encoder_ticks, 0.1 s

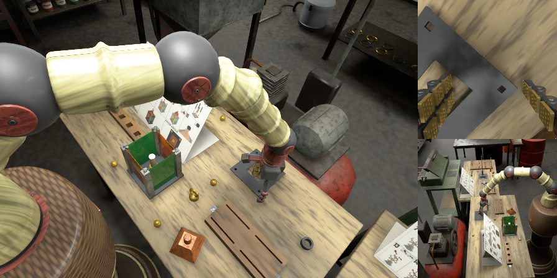R joints 30 52 32 59 0 37 26, 630 -338 24, -1 1 -100, -83 -56 0, 97. Torso joints 363. Camera 139 -424 863, 51 34 -79, 61 -79 6
2384,2643,2414,2715,2051,2471,2346,97,363

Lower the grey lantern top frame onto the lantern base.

2384,2642,2414,2715,2051,2470,2346,74,363
